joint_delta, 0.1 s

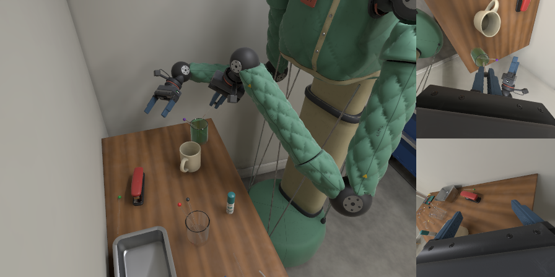R joints -19 7 16 124 51 -53 161, 583 -331 110, 82 37 -43, 22 -91 -35, 110. L joints 24 17 -57 135 30 -101 -62, 446 -114 232, 20 -41 -89, 63 -64 43, 9. Torso joints 943. Camera 936 561 852, -41 -60 -69, -83 56 1

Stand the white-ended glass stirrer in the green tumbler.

R500500499500499500500500 L488485476485470516509491
